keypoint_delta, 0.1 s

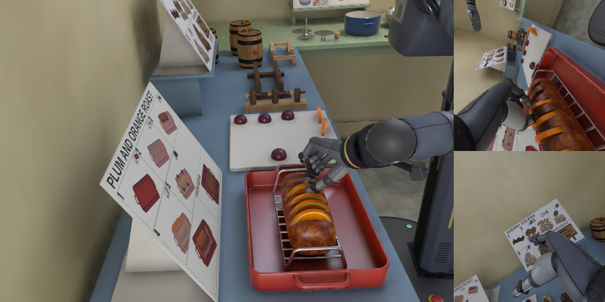R 134 161 1424, -53 35 -77, -83 -5 55, 96, tips 15 -12 123, 21 106 124, 4 106 125, -13 107 122, -28 104 102. L 135 484 694, -59 81 7, 1 9 -100, 7, tips 15 -31 124, 15 -62 126, 7 -44 71, -10 -40 64, -21 -39 58. Base. Camera 591, -3 50 87, 100 6 0

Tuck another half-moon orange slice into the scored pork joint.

R500500500 L500500500500501496500500505t501501500i499500500m500500501r500500502l500500501 B500500500
